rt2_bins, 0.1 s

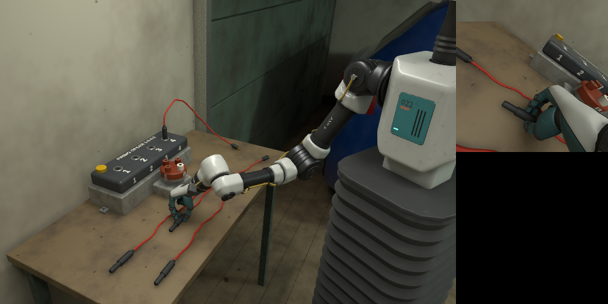R 471 -445 835, 9 4 -100, 51 -86 1, 14, tips 15 30 125, 24 58 126, 7 60 125, -10 40 66, -21 39 60. Base. Camera 874 400 1567, -50 -73 -47, -83 56 3

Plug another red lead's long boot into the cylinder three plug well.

0 128 128 128 128 128 128 255 129 131 126 128 127 127 128 127 127 128 128 128 129 128 127 128 128 128
